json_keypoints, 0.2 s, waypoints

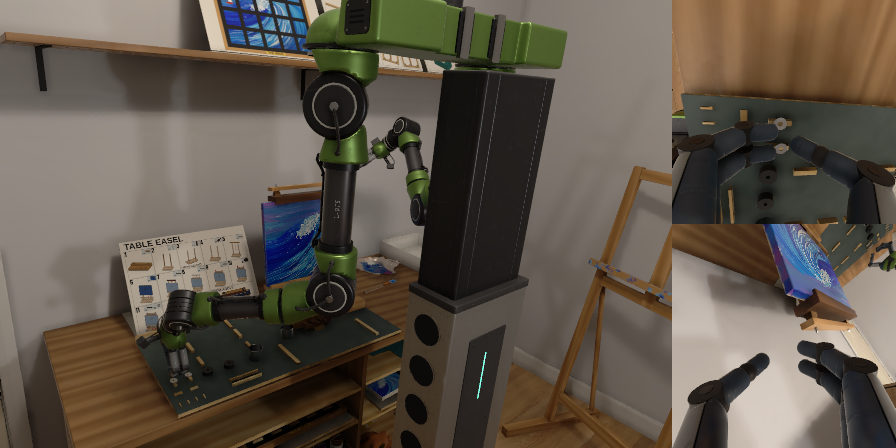R 653 -314 486, 42 69 -58, -68 67 31, 30, tips 0 -25 146, 12 23 146, -12 23 146. L 401 455 58, 14 0 -99, 99 1 14, 12, tips 0 15 130, 12 -14 130, -12 -14 130. Base. Camera -619 762 773, 75 -59 -29, -61 -79 6
{"right": {"points": [602.5, -397.7, 556.3, 670.0, -331.0, 478.6, 636.1, -297.5, 494.0], "thumb": [0.0, -24.6, 145.7], "index": [11.5, 22.7, 146.2], "middle": [-11.5, 22.6, 146.1]}, "left": {"points": [384.3, 455.8, 176.9, 416.5, 455.6, 60.2, 384.8, 455.4, 55.9], "thumb": [0.0, 15.0, 129.6], "index": [11.5, -14.0, 130.5], "middle": [-11.5, -14.4, 130.3]}, "base": [0.0, 0.0, 0.000]}

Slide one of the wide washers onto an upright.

{"right": {"points": [602.6, -397.4, 556.2, 670.2, -330.8, 478.6, 636.1, -297.2, 494.1], "thumb": [0.0, -24.3, 145.8], "index": [11.5, 22.8, 146.1], "middle": [-11.5, 22.7, 146.1]}, "left": {"points": [385.2, 455.6, 165.5, 417.3, 455.4, 48.8, 385.7, 455.2, 44.4], "thumb": [0.0, 14.9, 129.4], "index": [11.5, -13.9, 130.7], "middle": [-11.5, -14.4, 130.4]}}
